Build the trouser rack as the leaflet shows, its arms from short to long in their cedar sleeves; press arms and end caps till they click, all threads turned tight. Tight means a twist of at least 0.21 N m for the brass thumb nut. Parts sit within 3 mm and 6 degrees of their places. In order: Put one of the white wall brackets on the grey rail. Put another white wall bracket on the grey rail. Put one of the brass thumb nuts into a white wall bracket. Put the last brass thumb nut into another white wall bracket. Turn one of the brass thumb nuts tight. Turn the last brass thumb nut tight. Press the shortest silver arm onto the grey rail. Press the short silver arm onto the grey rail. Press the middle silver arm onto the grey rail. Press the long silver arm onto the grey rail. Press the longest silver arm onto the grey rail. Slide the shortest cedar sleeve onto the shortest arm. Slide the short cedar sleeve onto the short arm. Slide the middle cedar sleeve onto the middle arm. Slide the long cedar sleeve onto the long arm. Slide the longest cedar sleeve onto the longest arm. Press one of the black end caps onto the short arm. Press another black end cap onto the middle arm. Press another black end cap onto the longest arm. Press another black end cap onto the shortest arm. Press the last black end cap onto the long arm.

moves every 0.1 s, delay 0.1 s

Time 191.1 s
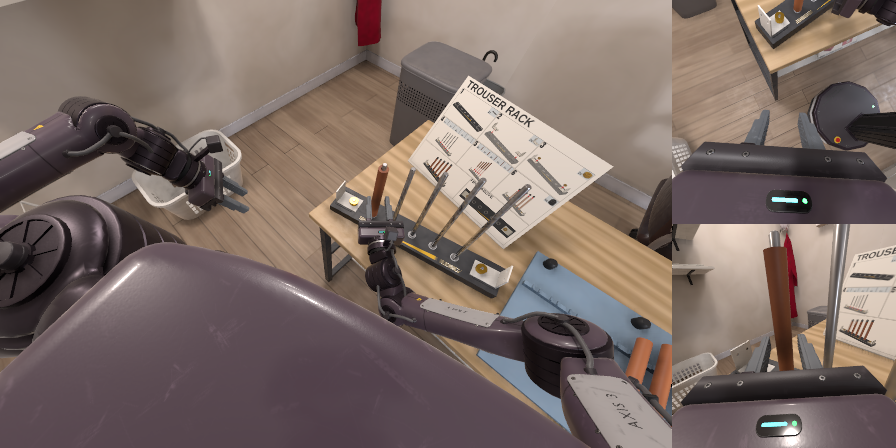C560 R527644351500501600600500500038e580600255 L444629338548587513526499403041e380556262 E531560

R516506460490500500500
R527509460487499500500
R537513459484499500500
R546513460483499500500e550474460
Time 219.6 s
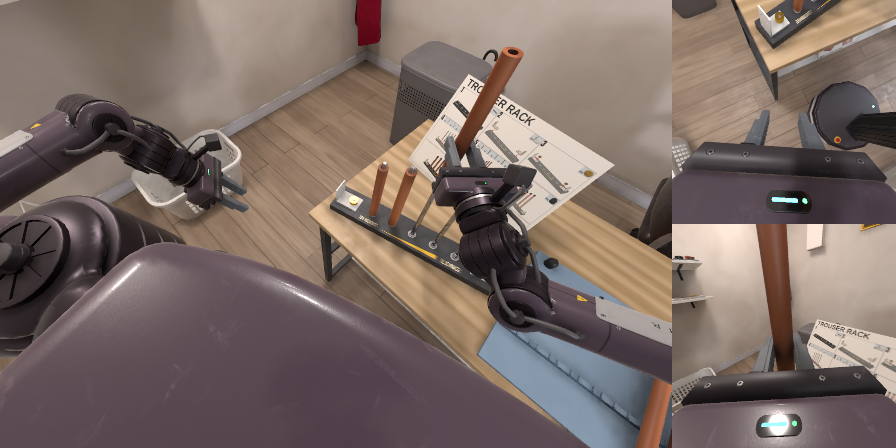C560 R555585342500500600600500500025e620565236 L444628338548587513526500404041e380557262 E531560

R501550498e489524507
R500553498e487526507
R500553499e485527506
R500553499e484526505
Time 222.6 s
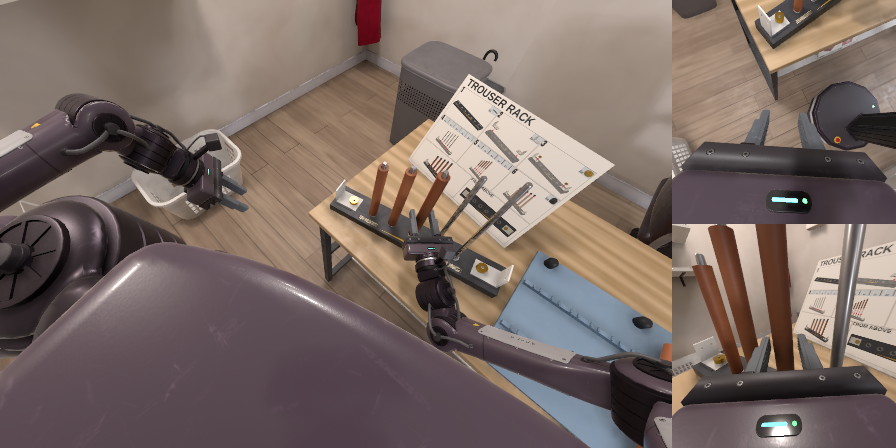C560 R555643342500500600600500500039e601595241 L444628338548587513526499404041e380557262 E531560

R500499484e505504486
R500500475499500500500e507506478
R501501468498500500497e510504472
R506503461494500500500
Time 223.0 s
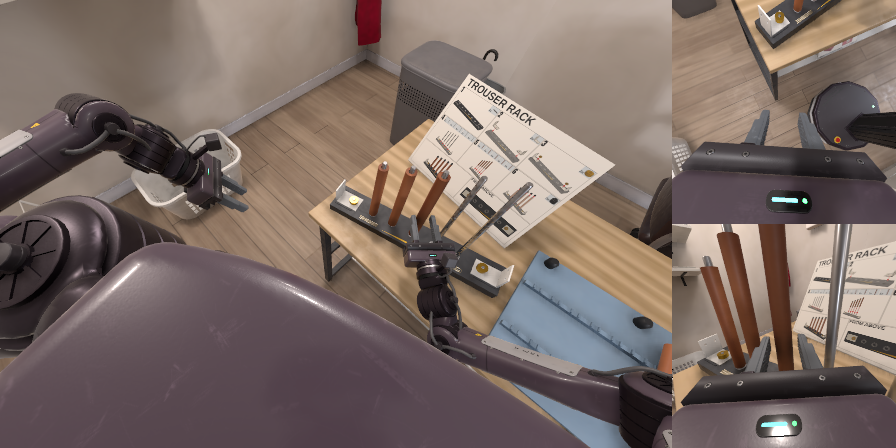C560 R555643336500501600600500500039e603596235 L444628338548587513526499403041e380557262 E531560

R514507455490501500500
R525510453486500500500
R535513453484499501500
R542513456484499501500e527461451
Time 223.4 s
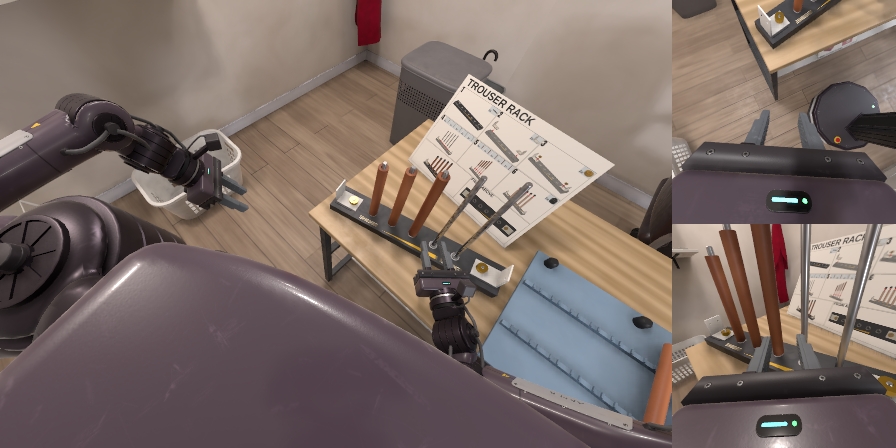C560 R562646318501516599600500499036e613591221 L444628338548587513526499403041e380557262 E531560

R545512460484498500500
R546510463485498500500
R546508465486499500500e506462454
R545507467486500500500
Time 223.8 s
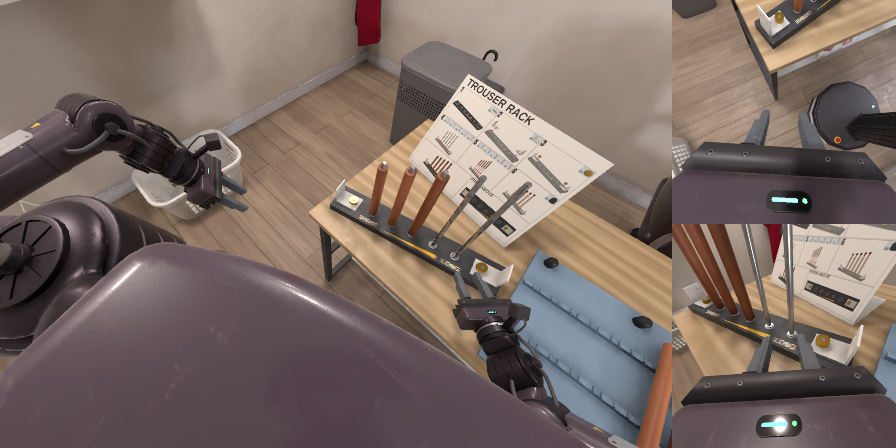C560 R583652298499541591600500502036e623569195 L444628339548587513526500403041e380557263 E531560

R545506467486501500500
R545504467487502500500
R545503467487502501500
R545502467487503501500
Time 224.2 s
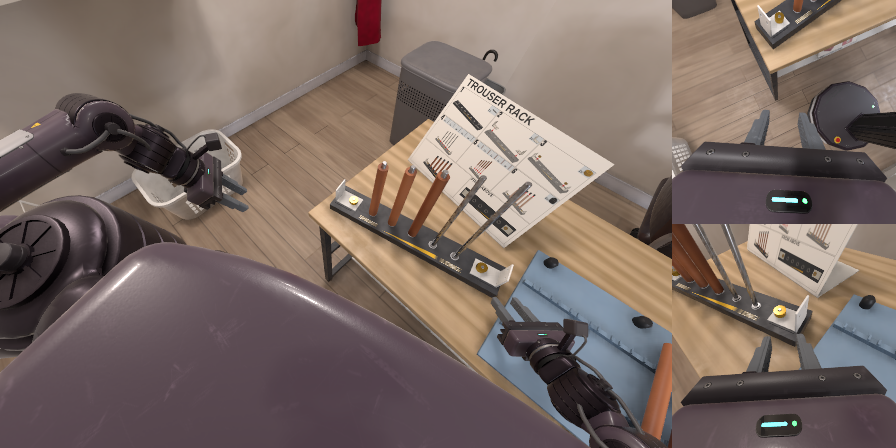C560 R601654286500557582600500500036e622558182 L444628339548587513526500403041e380557263 E531560

R545501467487505501500
R546501466486507501500
R546500465485508501500
R547498463485509502500
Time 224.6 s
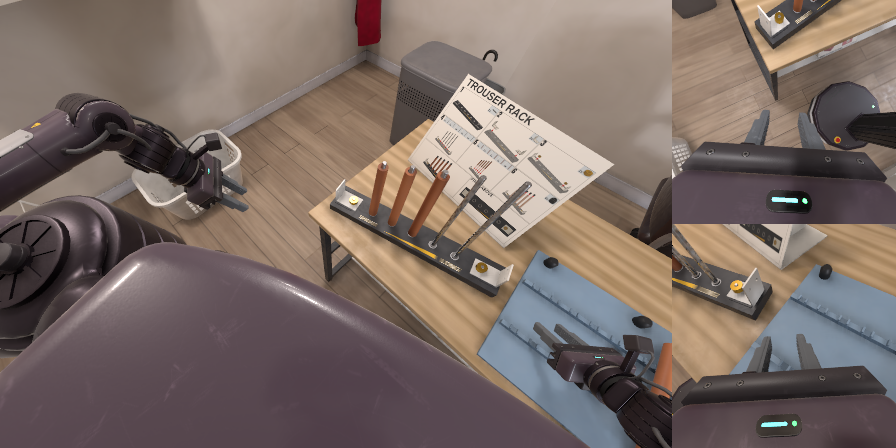C560 R624655270506574567600500491036e616549169 L444628339548587513526500404041e380557263 E531560

R547497461484511503500
R546495461484513503500
R545495460483515504500
R542495460483517506500
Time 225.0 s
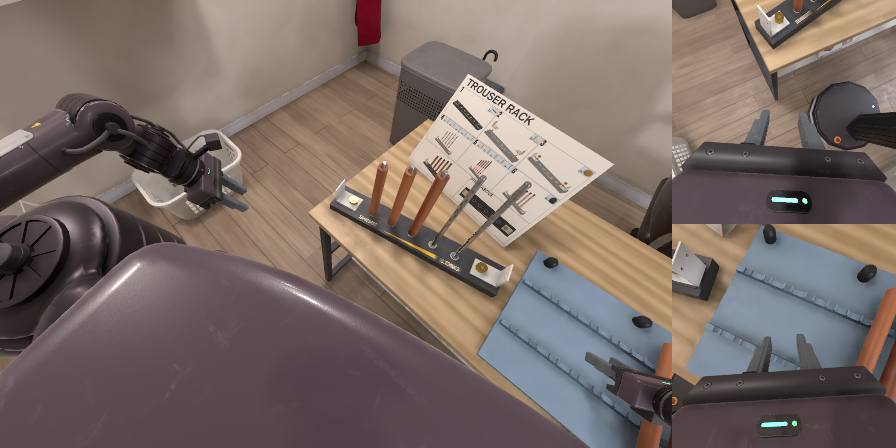C560 R643653256512587548597500476036e614547166 L444628339548587513526500404041e380557263 E531560

R538495462483518507500
R532497464482519509500
R525500468483519510500
R516506477486516509500
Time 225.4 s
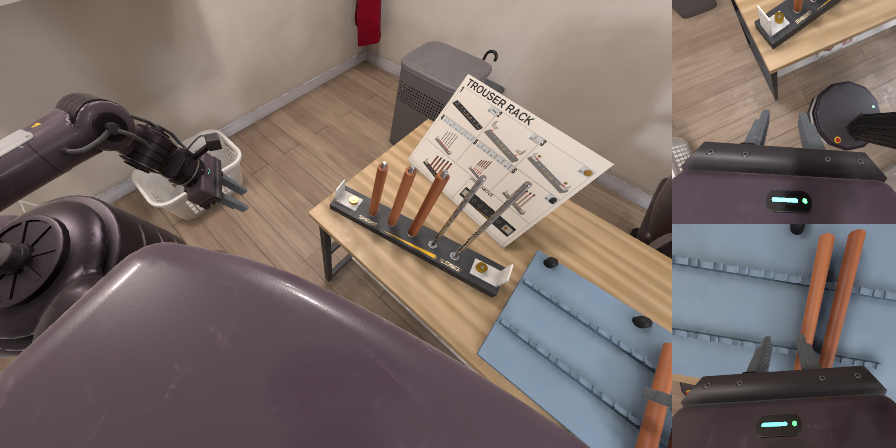C560 R662651237510598517585501447036e618549172 L444628339548587513526500404041e380557263 E531560

R508511485489512508500
R502512492492507506500
R499509497495504504500
R498505499
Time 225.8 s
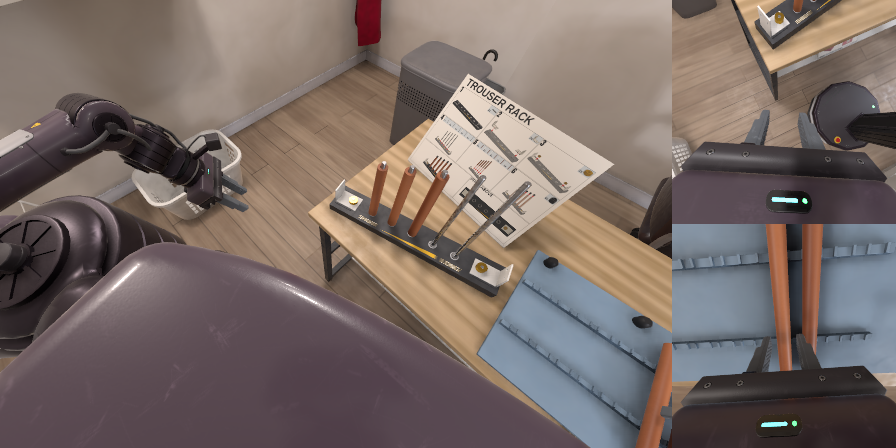C560 R665656231501600502575501434036e621553181 L443628339548587513526500404041e379557263 E531560

R499501499499500500500
hold
hold
hold
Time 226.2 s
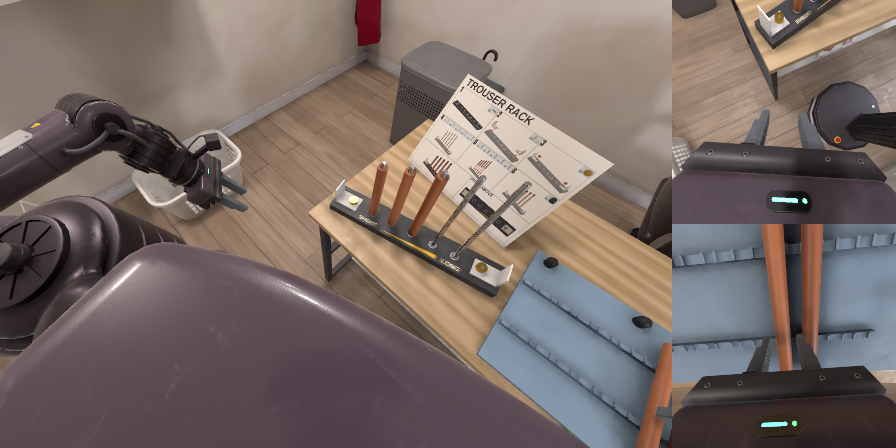C560 R665656231500600500575500434036e622553182 L443628339548587513526500404041e380557263 E531560

hold
R499500500
R499500501
hold
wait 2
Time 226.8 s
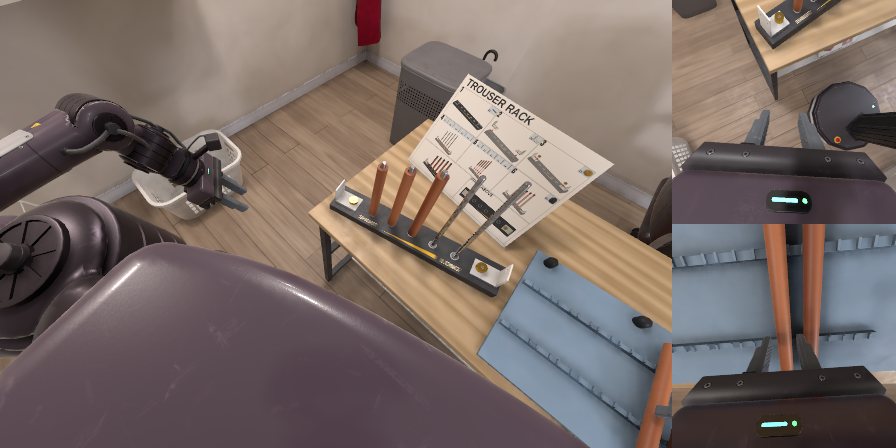C560 R665657232500600500575500434036e622553182 L443628339548587513526500404041e380557263 E531560

R498506498
R498513498
R499521498500501500500
R499525499
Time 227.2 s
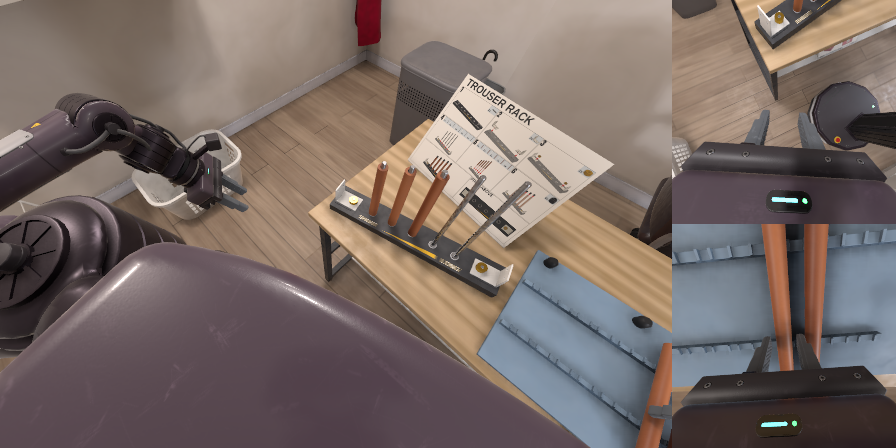C560 R665661231500600500575500433036e622554183 L443628339548587513526500404041e380557263 E531560

R499521500
R499513499
R499505499
hold
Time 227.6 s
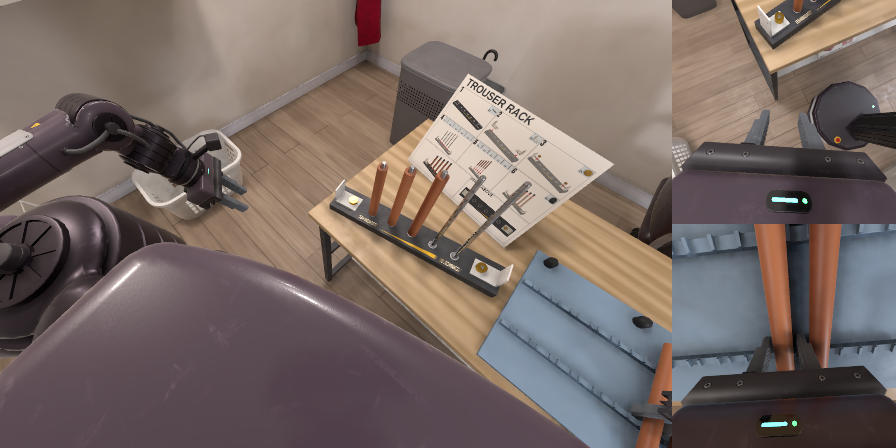C560 R664669231500600500574500433036e623557186 L443628339548587513526500404041e379557263 E531560

hold
R499499500500500499465
hold
hold
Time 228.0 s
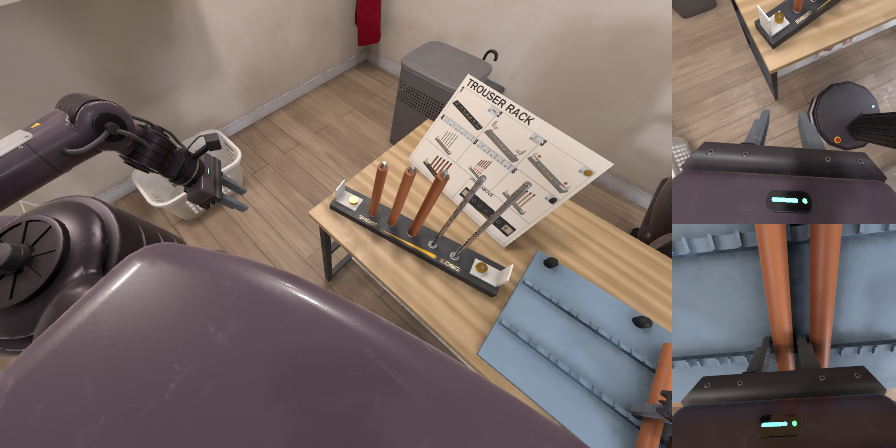C560 R664669231501600500574500433036e623557186 L443628339548587513526500404041e380557263 E531560

hold
hold
hold
hold
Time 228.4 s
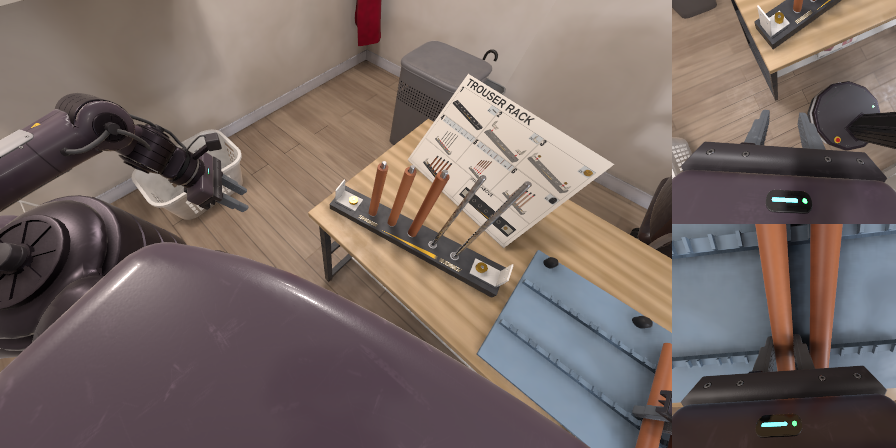C560 R664669231501600500574500433025e623557186 L443628339548587513526500404041e380557263 E531560

hold
R500493499
R500484499
R500475501502500499500
R498468504504499497500
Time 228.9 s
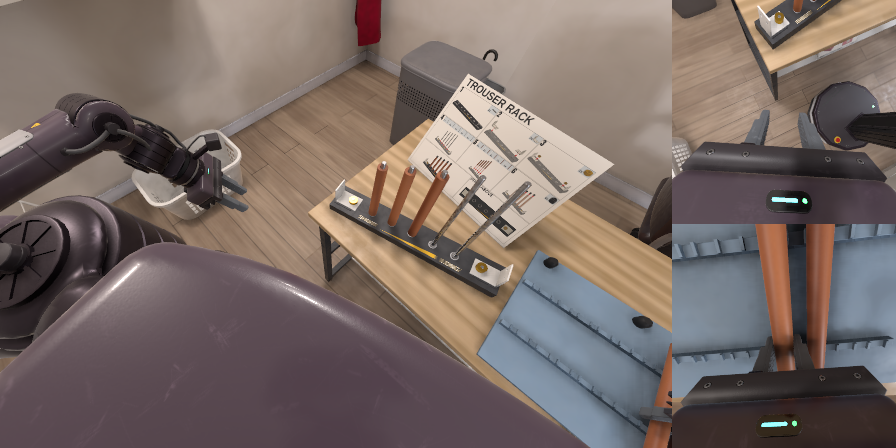C560 R664665231501600500574500433025e622556184 L443628339548587513526500403041e379557263 E531560

R496463513508497493500
R492459524511495490500
R489456535514494489500
R486455544515493488500
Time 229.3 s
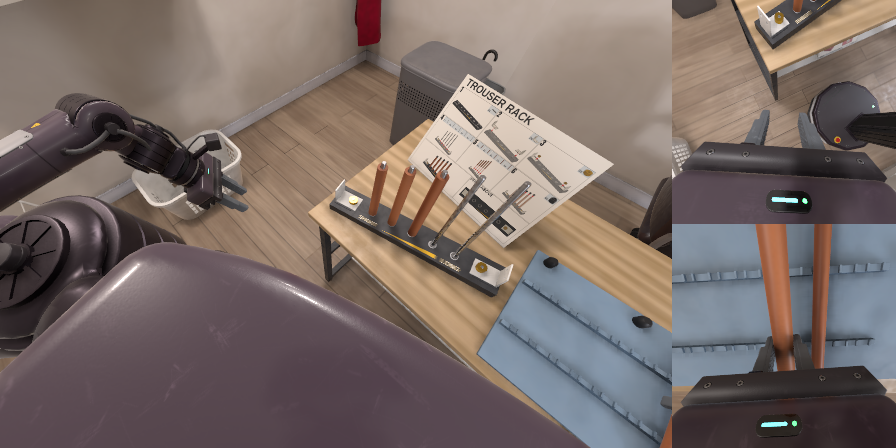C560 R661645242514597517579500438025e617548171 L443628339548587513526500404041e380557263 E531560

R484457549515493488500
R482459551515492489500
R481460551516492490500
R480461551516493491500
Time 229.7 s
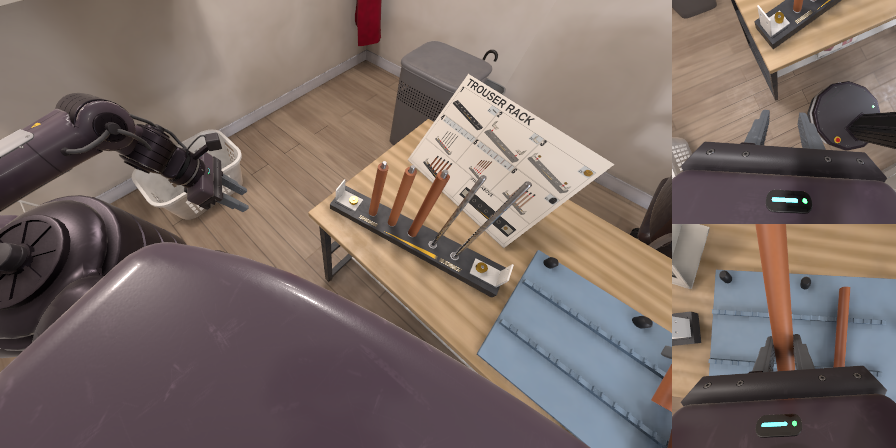C560 R654627264526587541585499447025e614545166 L444628339548587513526500404041e380557263 E531560

R479461551516493491500
R477462552516493491500
R475463551516494492500
R473463550516494492500
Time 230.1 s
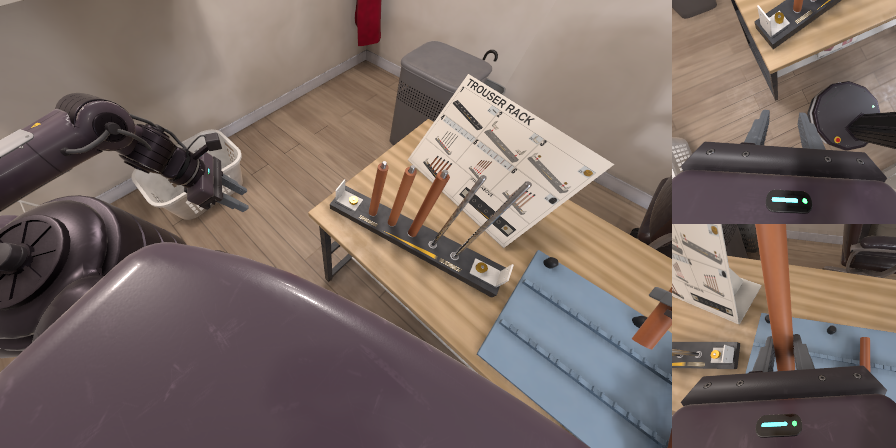C560 R645612284531573561589500455025e615546168 L444628339548587513526500404041e380557263 E531560

R471463549517494492500
R468464548517494492500
R466464545517494493500
R464463543517494493500
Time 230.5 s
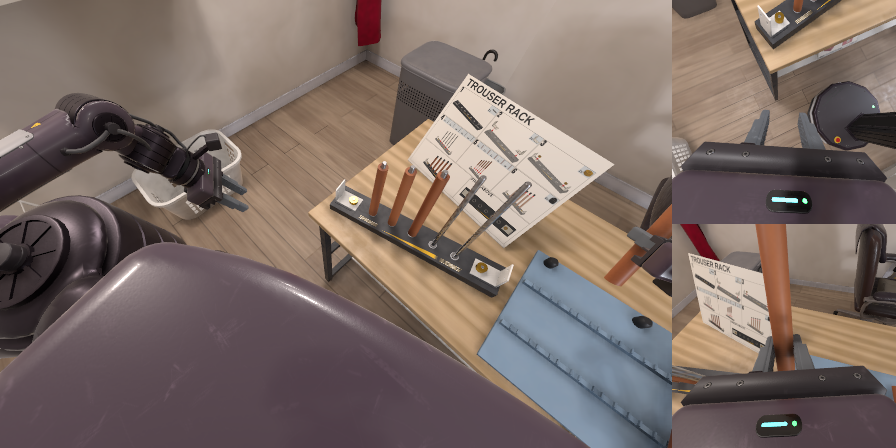C560 R629595308531549582593500464025e620549176 L444628339548587513526500404041e380557263 E531560

R461462540517495494500
R458462537517496494500e512507531
R456463533517496494500
R454464529516496495500
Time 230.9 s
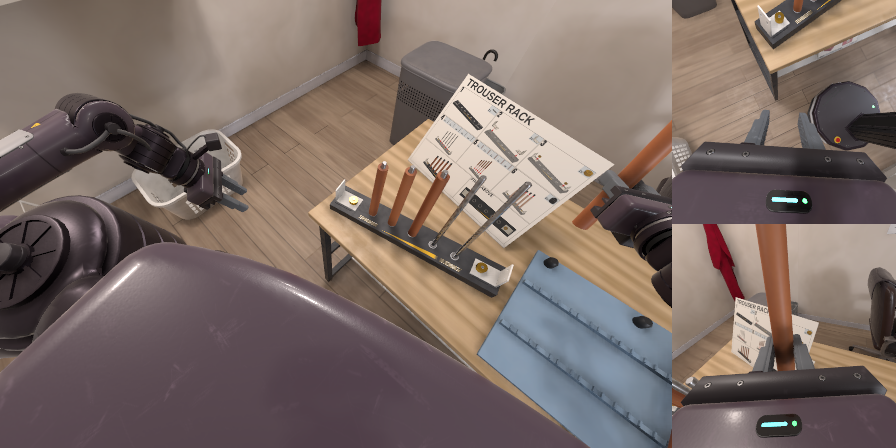C560 R611578325529523593596500471025e624553189 L444628338548587513526500404041e380557263 E531560

R455469522514496496500
R456470517513497496500
R456474512511497497500
R455477508509497498500e501512541
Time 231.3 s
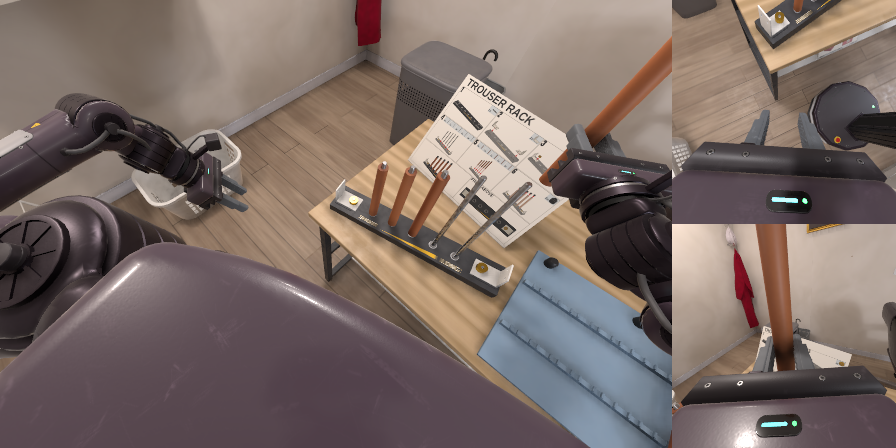C560 R590565333524504597597500476025e626559205 L443628338548587513526500404041e380557262 E531560

R455483504505497499500
R456490501502497499500
R464501499501497500500
R476510497501497500500
